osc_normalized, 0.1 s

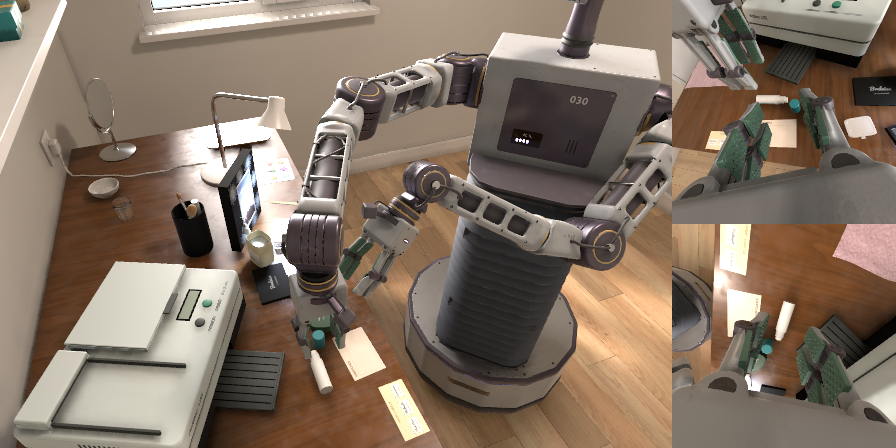R 762 -279 139, 0 0 -100, 70 -71 0, 49. L 628 -272 159, 66 -34 -67, -44 -90 1, 48. Camera 1173 -44 801, -68 -33 -65, -43 90 -1

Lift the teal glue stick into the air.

[0.003, 0.001, -0.059, 0.000, 0.000, 0.000, 0.13, 0.000, 0.000, -0.058, 0.000, 0.000, 0.000, 0.14]
